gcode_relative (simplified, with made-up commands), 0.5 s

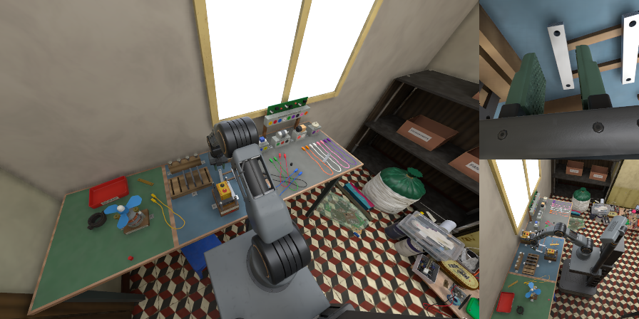R 578 2 66, 0 0 -100, -17 -99 0, 32. Base. Camera 11 134 763, 61 -27 -75, -41 -91 0

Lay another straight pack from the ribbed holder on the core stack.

G91 G1 X19.7 Y-3.3 Z-38.7 A0.0 B0.0 C0.0 S25.2
